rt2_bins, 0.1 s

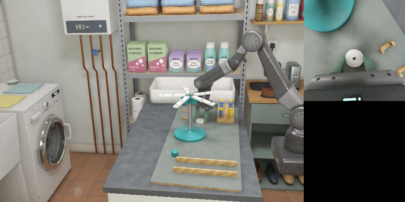R 550 -207 25, 10 11 -99, 77 -64 1, 52. Base. Camera 544 1570 819, 15 -92 -36, -99 -14 -4

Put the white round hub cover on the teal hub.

0 128 128 138 128 128 129 156 128 128 128
